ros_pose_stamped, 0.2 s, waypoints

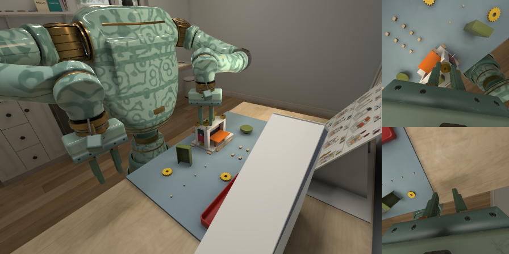R 366 -326 159, 0 0 -100, -9 -100 0, 34. L 368 44 136, 0 0 -100, -87 -49 0, 23. Base. Camera 739 -423 450, -61 63 -49, 74 67 -7
right_pose: {position: {x: 0.3662, y: -0.3257, z: 0.1587}, orientation: {x: -0.999, y: 0.043, z: 0.002, w: 0.001}}
right_gripper: {position: 0.0337}
left_pose: {position: {x: 0.3681, y: 0.0443, z: 0.1364}, orientation: {x: -0.864, y: 0.503, z: 0.001, w: 0.001}}
left_gripper: {position: 0.0233}
base: {forward: 0.0000, left: 0.0000, turn_left: 0.000}

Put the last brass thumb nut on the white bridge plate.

right_pose: {position: {x: 0.3664, y: -0.3257, z: 0.1589}, orientation: {x: -0.999, y: 0.043, z: 0.002, w: 0.001}}
left_pose: {position: {x: 0.3676, y: 0.0444, z: 0.1280}, orientation: {x: -0.865, y: 0.503, z: 0.005, w: 0.000}}
left_gripper: {position: 0.0003}
base: {forward: 0.0001, left: 0.0000, turn_left: 0.000}
